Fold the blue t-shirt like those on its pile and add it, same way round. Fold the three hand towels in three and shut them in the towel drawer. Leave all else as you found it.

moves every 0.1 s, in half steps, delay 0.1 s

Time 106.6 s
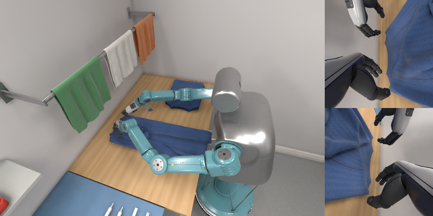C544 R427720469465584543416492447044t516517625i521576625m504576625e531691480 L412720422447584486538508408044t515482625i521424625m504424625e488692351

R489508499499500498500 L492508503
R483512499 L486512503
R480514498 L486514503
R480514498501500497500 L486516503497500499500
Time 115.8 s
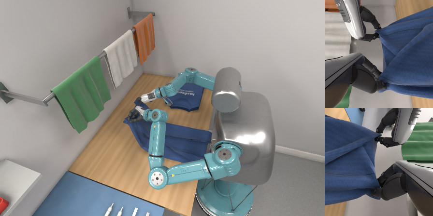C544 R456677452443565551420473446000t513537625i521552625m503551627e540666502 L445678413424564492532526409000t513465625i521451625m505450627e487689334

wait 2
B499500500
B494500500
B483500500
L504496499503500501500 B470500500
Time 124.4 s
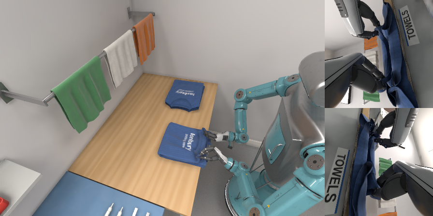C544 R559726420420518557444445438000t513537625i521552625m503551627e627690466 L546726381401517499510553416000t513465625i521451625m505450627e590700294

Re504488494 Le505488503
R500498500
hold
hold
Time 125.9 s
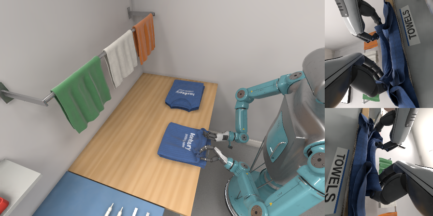C544 R559726420420518557444445438031t515523625i521570625m505569625e627688466 L546726380402517499511553416033t515477624i521429625m504429625e590698294

hold
Rt500501500i500499500 Lt500499500
Ri500499500 L502498499t500499500m500501500
hold
R503498501
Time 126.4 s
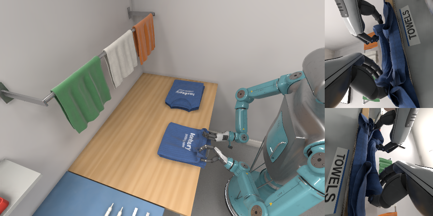C544 R559726420420518557444445438036t515521624i521572625m504572625e627688466 L546726380402517499510553416036t515479624i521428625m504427626e590698294

L501500497
R503498501 L501498497
R504498501 L503498497
R504498501 L503498497
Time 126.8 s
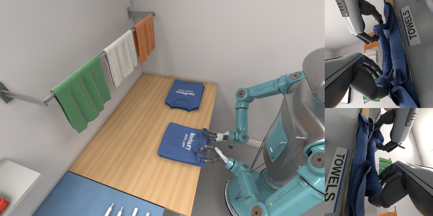C544 R559725420420518557444445438035t515522624i521572625m504572625e628688466 L546725380402518499510553416036t515479624i521428625m504428625e591698293

R504498501 L505498496
R506496500 L505496496
R509496501499500498500 L506494494
R511494501499500496500 L508494493501500497500
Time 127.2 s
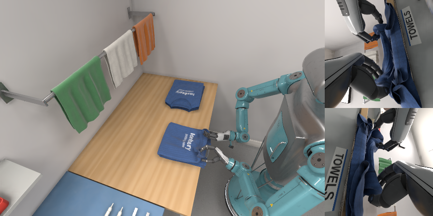C544 R560725420420518557444445438035t515522624i521572625m504572625e628688467 L547725379402518499511553416036t515479624i521428625m504428625e591698293

R515490501499500496500 L514492491500500494500
R523488501498500494500 L519488487498500494500
R523486501497500492500 L518484485498500494500
R518482502497500492500 L515482489497500492500
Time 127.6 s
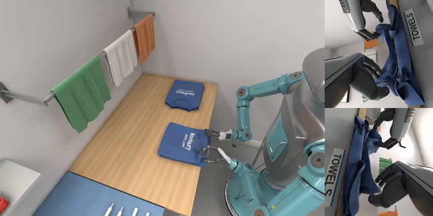C544 R565723420421522557441447439035t515522624i521572625m504572625e630687470 L551723377402521499512552415036t515479624i521428625m504428625e592697288

R512480504497500492500 L508480491497500491500
R506480506498500488500 L502480493496500489500
R502476506497500486500e496476518 L496476495496500489500
R499474504496500487500 L496474495497500486500
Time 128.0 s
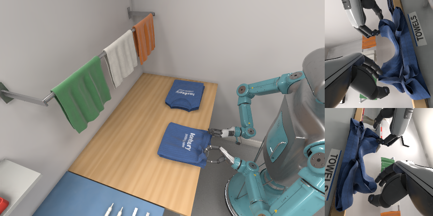C544 R567719421423530556437450440035t515522624i521572625m504572625e630683474 L552719375404529498516549414036t515479624i521428625m504428625e591694285

R499474504496500489500 L499474496497500486500
R499474504496500489500 L499474496496500489500e485486492
R501474504496500489500 L499474498497500491500
R501474502497500491500 L497476497497500491500
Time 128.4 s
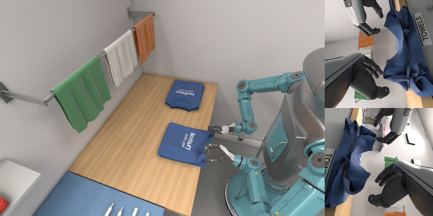C544 R567713422426538555433454441035t515522624i521572625m504572625e630679478 L552713374407537497521545413036t515479624i521428625m504428625e588691283

R499476503497500492500 L499476496497500491500
R499478503497500492500 L499476498497500492500
R501484502498500494500 L498484501498500494500
L500494500
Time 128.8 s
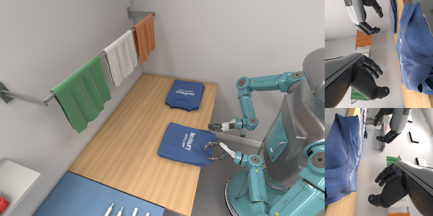C544 R567708422428544554431457442035t515522624i521572625m504572625e630676480 L552709373410543497523541412036t515479624i521428625m504428625e587689282

R500498500 L500498500
hold
hold
L500500500
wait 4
B497500500
B485500500
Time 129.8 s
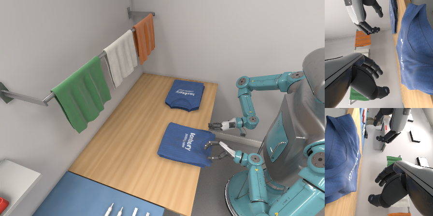C544 R567708422428544554430457442035t515522624i521572625m504572625e630676480 L551708373410544496524541412036t515479624i521428625m504428625e587689282

B470500500
B459500500
B458500500
B467500500
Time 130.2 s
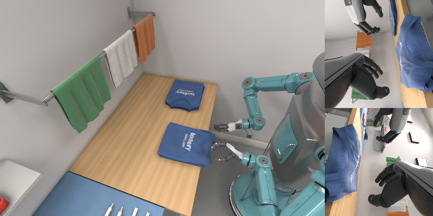C544 R581708418428544554430457442035t515522624i521572625m504572625e645676475 L565708369410544496523541412036t515479624i521428625m504428625e602689277

B484500500
hold
hold
hold
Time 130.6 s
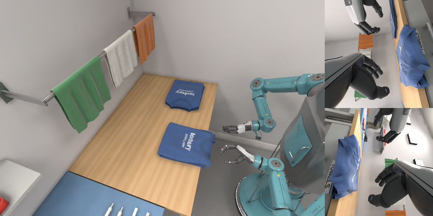C544 R587708415428544554430457442035t515522624i521572625m504572625e650676473 L571708367410544496523541412036t515479624i521428625m504428625e606689275

hold
hold
hold
R500502500494500502500t500495500i500505500m500505500 L500504500506498500500t500504500i500496500m500496500
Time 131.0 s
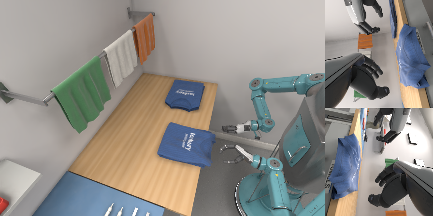C544 R586708416428544554430457442035t515522624i521572625m504572625e649676474 L570708367410544496524541412036t515479624i521428625m504428625e606689275

R500504500489502506500t500490500i500510500m500511500 L499506498512498498500t500510500i500490500m500490500
R500508500485502507500t500485500i500515500m500515500 L499508498516498497500t500515500i500485500m500485500
R500508500484502508500t500482500i500517500m500517500 L499508498518496498500t500517500i500483500m500483500
R501510502482504510500t500481500i500518500m500518500 L499510498521496499500t500518500i500483500m500482500
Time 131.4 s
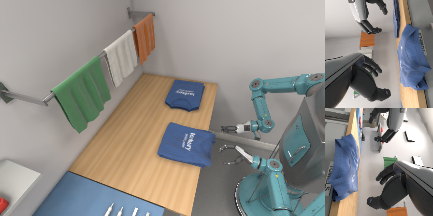C544 R586709416427546551431450447059t515510624i521584625m504584625e651678474 L570710367411545499526549416059t515490624i521416626m504416626e608691275

R500510500480504511500t500483499i500515500m500518500 L499514498523496499500t500517499i500483499m500482499
R500512500479504511500t500487498i500510499m500514500 L497516497526496495500t500514498i500487498m500486499
R500514500477504512500t500492499i500507499e509514495 L497516497528496495500t500509499
R500516500475504513500m500503500e508514493 L497518497528496497500
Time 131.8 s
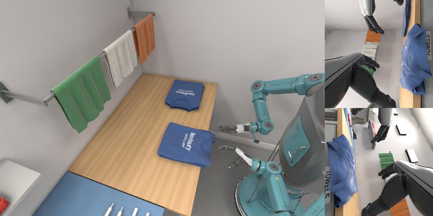C544 R586711416425547547434439456096t515492624i521602625m504604625e653681473 L570712366412547504529560426096t515508624i521397625m504397625e610692274

R500518500475504513500e510516492 L499520498528494497500
R501520502473504513500e511520490 L497520499528494497500
R501520502473504513500 L497520499530494496500
R501522502473504513500 L497522499533494497500
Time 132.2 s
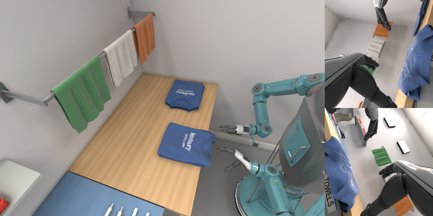C544 R586716416421548539441424474096t515487623i521606624m504606625e656686470 L570717366413548512534576444096t515512623i521394624m504394625e614696275

R500522500473504515500 L497524499533494497500e509512514
R500522500473504515500 L495524497530496496500
R499522503473504513500 L494524500530496496500
R499524503477502512500 L496526499527496497500
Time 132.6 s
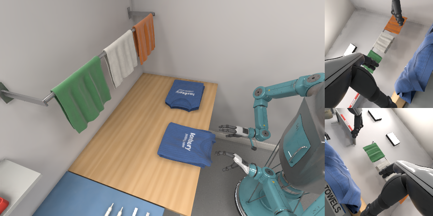C544 R586720415417546532449414492096t515487623i521606624m504606625e659691466 L569722366414546520538586465096t515512623i521394624m504394625e617698278

R499524503481498513500 L496526499522500501500
R497524503487496513500 L492526501518502504500
R493526504492494513500 L490526501515504506500
R491526503494492513500 L490524501511506507500
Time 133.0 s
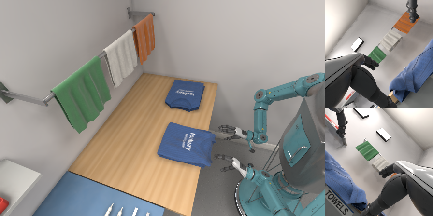C544 R585726416412542525458409502096t515487623i521606624m504606625e660694464 L567727367413541527537591479096t515512623i521394624m504394625e618701282

R489524504495492510500 L490524501511506507500
R489522504495492510500e490504489 L488522502511506507500
R491522505495492510500 L488520502508504506500
R491518505496494508500 L490518501506504504500
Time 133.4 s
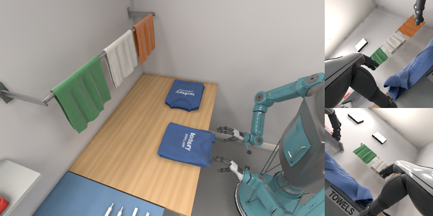C544 R583730416408535518465406504096t515487623i521606624m504606625e659695462 L565731367412535534531594485096t515512623i521394624m504394625e618702284

R492516503497496505500 L492516503506504504500
R494510502499498503500
hold
hold
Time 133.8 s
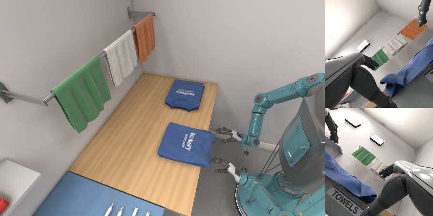C544 R581733417406531515469405505096t515487623i521606624m504606625e658696459 L564734368412531537528595488096t515512623i521394624m504394625e617703287

hold
hold
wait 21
R492500501 L491502503
R482500504 L481502506
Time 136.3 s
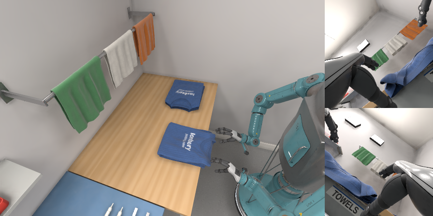C544 R581733417406531515469405505096t515487623i521606624m504606625e658696459 L563735368412531537528595488096t515512623i521394624m504394625e617703287

R473502507 L475500508
R468502506 L472498510
R466500505 L466500512
R465500508 L464500512
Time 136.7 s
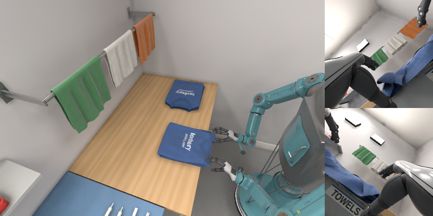C544 R575733418406531515469405505096t515487623i521606624m504606625e656695458 L558734370412531537528595488096t515512623i521394624m504394625e616702289

R463502508 L465500514
R463502508 L464500512
R466500505 L466500512
R468500506 L470500510
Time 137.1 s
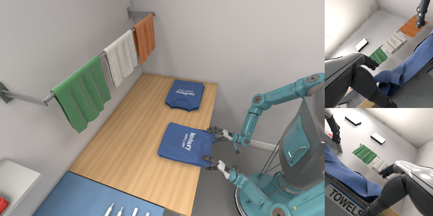C544 R567733420406531515469405505096t515487623i521606624m504606625e653695456 L550734372412531537528595488096t515512623i521394624m504394625e613702294

R475502506e482494489 L475500508
R480500505 L479500507
R488500502 L489500504
hold
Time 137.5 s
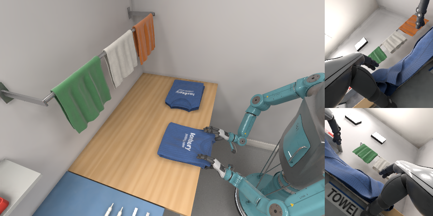C544 R562734421406531515469405505096t515487623i521606624m504606625e649694453 L545735374412531537528595488096t515512623i521394624m504394625e611701297

L500500500
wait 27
R502500499t500510501i500491501m500495500 L502500499t500490502i500510502m500506501
R504500499 L504500499
Rt500508501i500493501m500495500 L504500499m500506500
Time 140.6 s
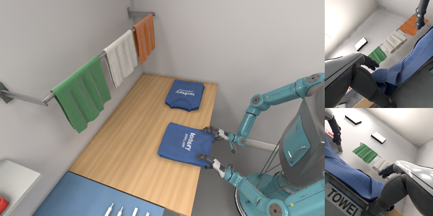C544 R562734421406531515469405505090t515495624i521598625m504603625e649694454 L545735374412531537528595488091t515506624i521402625m504398626e611701297

R502500499t500506500i500495500m500495500 L504498501t500495500i500505500m500504500
R502500499t500506500i500495500m500495500 Lm500504500
R504500499t500506500m500495500 L502500499t500497500i500503500m500505500
Rt500506500i500495500m500495500 L501500497t500496500i500504500m500505500
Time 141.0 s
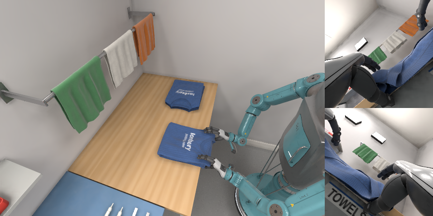C544 R563734421406531515469405505077t515502624i521592625m504597625e650694454 L546734374412531537528595488080t515500625i521407626m504403625e611701297

R502500499t500506500i500495500m500495500 L504500499t500496500i500504500m500505500
R502500499t500506500i500495500m500495500 L504500499t500496500i500504500m500505500
Rt500505500i500495500m500495500 L504500499t500496500i500504500m500505500
R502500499t500505500i500495500m500495500 Lt500496500i500504500m500505500
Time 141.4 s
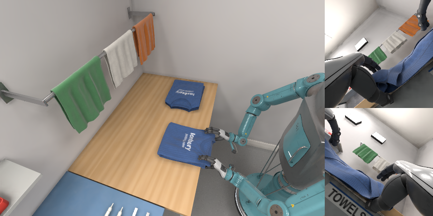C544 R563734421406531515469405505065t515509624i521586625m504591625e650694454 L546734374412531537528595488070t515496625i521412626m504410625e611701296

R504500501t500505500i500495500m500495500 L502498499t500496500i500504500m500505500
Rt500504500i500495500m500495500 L504498499t500496500i500504500m500505500
R502500499t500504500i500495500m500495500 Lt500496500i500504500m500505500
R502500499t500504500i500495500m500495500 L502500499t500496500i500504500m500505500
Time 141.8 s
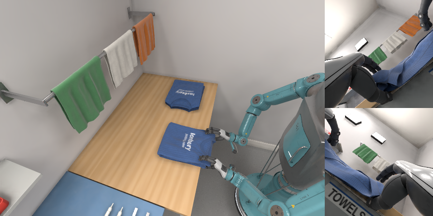C544 R564734421406531515469405505054t515514624i521580625m504585625e650694454 L547734374412531537528595488060t515491625i521417626m504416625e612701296

R504500499i500495500m500495500 L502498499t500496500i500505500m500505500
Rt500503500i500495500m500495500 L504498499t500496500i500505500m500505500
R502500499t500503500i500495500m500495500 Lt500496500i500505500m500505500
R502500499t500504500i500495500m500495500 L502500499t500496500i500505500m500505500
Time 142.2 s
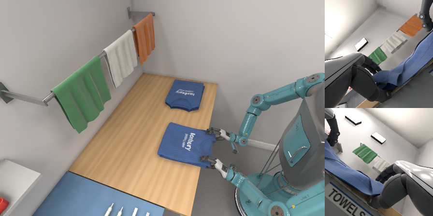C544 R564734420406531515469405505044t515517624i521574625m504579625e651694454 L548734373412531537528595488050t515487625i521423626m504422625e612701295

R502500499i500495500m500495500 L502500499t500496500i500506500m500505500
R504498499t500504500i500495500m500495500 L504500499t500496500i500506500m500505500
Rt500504500i500495500m500495500 L504500499t500496500i500506500m500505500
R502500499t500504500i500495500m500495500 Lt500495500i500506500m500505500
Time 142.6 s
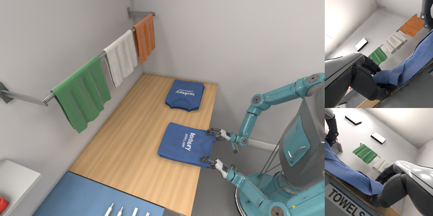C544 R565733420406531515469405505034t515521624i521568625m505573625e651694455 L548734373412531537528595488039t515482625i521430626m504428625e612702295

R502500499t500504500i500495500m500495500 L502498499t500495500i500506500m500505500
R504500499t500504500i500495500m500495500 L504498499t500495500i500506500m500505500
Rt500504500i500495500m500495500 Lt500495500i500506500m500505500
R502500499t500504500i500494500m500495500 L504500499t500495500i500507500m500505500
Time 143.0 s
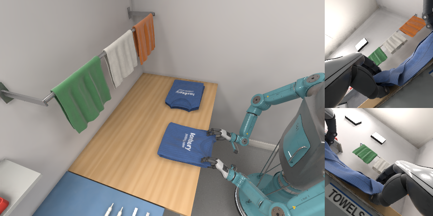C544 R565733420406531515469405505024t515526624i521562626m505566625e651694455 L549734373412531537528595488027t515477625i521436626m504434626e612702294

R502500499t500504500i500494500m500495500 Lt500494500i500507500m500505500
R504500499t500505500i500494500m500495500 L504500499t500494500i500507500m500506500
Rt500505500i500493500m500495500 Lt500494500i500508499m500506500
R502500499t500505500i500493499m500495500 L504500499t500494500i500509499m500506500
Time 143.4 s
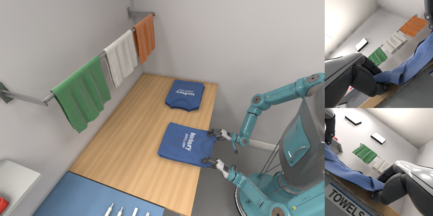C544 R566733420406531515469405505013t516530625i521556626m505560625e651694455 L549733373412531537528595488014t515471625i521443627m504441626e612702294

R502500499t500505500i500492499m500495500 Lt500493499i500509498m500506499
Rt500506500i500493498m500495500 L502500499t500493499i500509497m500506499
Rt500507500i500493498m500495500 Lt500496499i499505498m500506499
Rt500506499i500497499m500494500 Lm500506499
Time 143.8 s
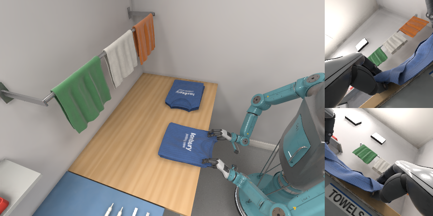C544 R566733420406531515469405505006t516532626i522553626m505555626e651694455 L550733373412531537528595488009t515470625i522446626m504445626e612702294

Rt500503499m500494499 Li499504499m500506499
Rm500493499 Li499504499m500507499
Rt500511497i499492498m500496498 Lt500490497i499508497m500504498
Rt502526491i498483493m500492495 Lt502475492i498518493m501509495
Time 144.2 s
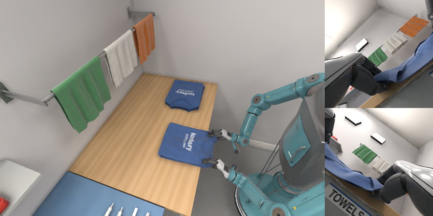C544 R566733420406531515469405505005t516532625i522553626m504552627e651694455 L550733373412531537528595488009t516470625i521446627m504448627e612702294

R500502500t504539482i497475487m501488492 Lt504462483i497526487m501513492
Rt504542478i495473485m501485491 Lt505459480i497529485m501515491
Rt503541479i493474486
R500504500500500500500m499486492
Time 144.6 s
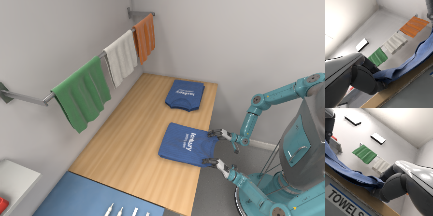C544 R566733420406531515469405505002t516535625i522553626m504553626e651694455 L550733373412530537528595488004t516466624i522446626m504447626e612702294

Ri496472485 Lm501516491
Rt505540479i496471485 Li496529485
Rt505541479
Li496530485
R501502502m504485493 L501502502t504461480
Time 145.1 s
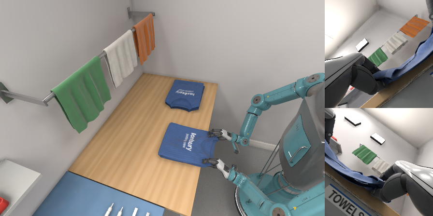C544 R566733420406530514470405505002t515536625i522553626m501552626e651694455 L550733373412530537528595488004t516466624i522446627m505447627e612702294

R499492503499500496500m504485492 L501492502499500496500m500517491
R497480503498500494500 L498480501498500494500e490490482
R496468501500500494500 L496468501497500492500e485484475
R494460502499500492500 L494460502497500492500t505460480
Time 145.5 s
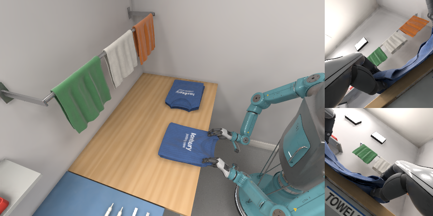C544 R566729420407534514467406505002t516536625i522553626m505552626e651692459 L549729373413534536531594487004t516466625i522447626m504448627e611700291

R492454503499500490500 L492454501497500491500i496529485
R491450503499500490500 L492452501497500491500
R489448504499500490500e494468532 L491448503497500491500
R489446504498500488500e492466532 L489446504494500489500
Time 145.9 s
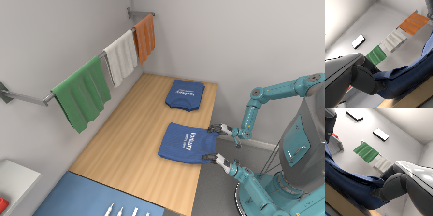C544 R564719421410541514459409506002t516536625i522553626m505552626e651686466 L548719373416541535538591485004t515467625i522448626m504448627e608696285

R487444504498500488500e493466530 L487442504494500489500
R485444505498500488500e494466527 L485442505496500489500
R481444506498500488500e493466523 L482444504496500487500
R481446506498500488500e490466520 L480446505494500487500
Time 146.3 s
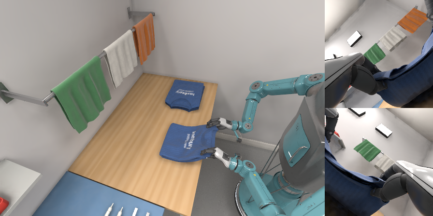C544 R561709421414549513452413507002t516536625i522553626m505552626e650680471 L545709374419549534545587482004t515467625i522448626m504448627e606693282

R480448505498500488500 L480448505494500489500
R481452506498500488500 L481452506497500491500t505459479
R483456506498500488500 L481454506497500491500
R483458506499500490500 L483460506497502491500m501516491
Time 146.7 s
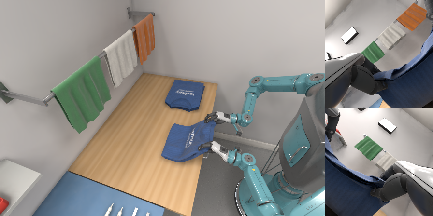C544 R557697423419558512443418509002t516535625i522552626m505552626e648672475 L540697376424557531553582478004t515467625i522448626m504448626e600688282

R485466505499500492500 L484466503497500492500e475476502
R486472503498500494500 L486472503498500494500
R491482503499500496500 L492482503499500496500
Lt505458479
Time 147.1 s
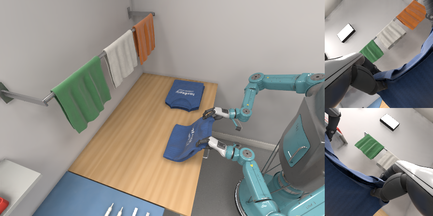C544 R554691424422561512439421510002t516535625i522552626m505552626e646668477 L538691376427561531556579476004t515467625i522448626m504448626e596684282

Lm501516491
hold
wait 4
R496486501499500498500e492484503 L498486501499500498500
R491470503501502496500 L498470501497500497500
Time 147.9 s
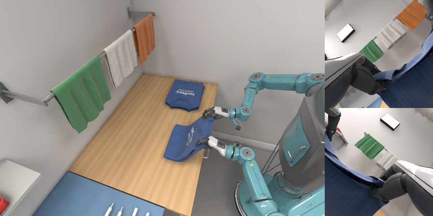C544 R554691424422562512439421509002t516535625i522552626m505552626e645667477 L538691376427561531557579476004t515467625i522448626m504449626e595683282

R489460504501502496500 L496460499497502497500
R488458502498502494500 L496458499499502496500
R489454504498502494500 L496456501498500494500
R491452503500502494500e488466502 L496450501498500494500
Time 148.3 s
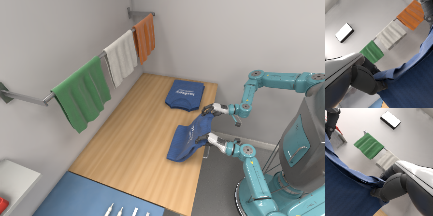C544 R552684424424564512437423511002t516535625i522552626m505552626e644663477 L537684376429563530558577475004t515467625i522449626m504449626e593680282

R491450503499502492500e486462503 L494448502498502494500i496528485
R492448501497502492500e486464503 L492448503498502494500
R494448500497502492500e488464502 L491450503496502495500
R494446502499502492500 L491448503496502495500
